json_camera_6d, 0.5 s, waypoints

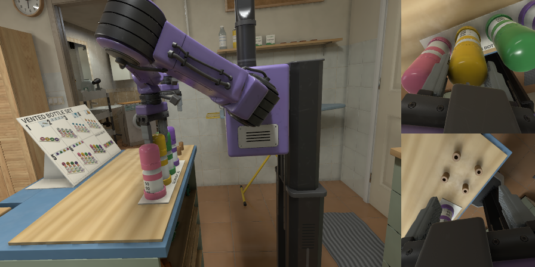R -142 -110 1086, 8 97 23, 77 -21 60, 94. L -143 25 744, 8 97 23, 56 -24 79, 57. Base. Camera 344, -8 -97 -23
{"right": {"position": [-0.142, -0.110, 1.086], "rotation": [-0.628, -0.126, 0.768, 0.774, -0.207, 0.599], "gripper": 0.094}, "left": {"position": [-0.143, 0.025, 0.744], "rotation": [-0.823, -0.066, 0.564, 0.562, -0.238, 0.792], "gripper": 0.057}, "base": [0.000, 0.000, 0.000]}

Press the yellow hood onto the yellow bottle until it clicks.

{"right": {"position": [-0.142, -0.110, 1.087], "rotation": [-0.630, -0.126, 0.766, 0.772, -0.209, 0.601], "gripper": 0.094}, "left": {"position": [-0.142, 0.035, 0.746], "rotation": [-0.830, -0.062, 0.555, 0.552, -0.235, 0.800], "gripper": 0.072}, "base": [0.000, 0.000, 0.000]}
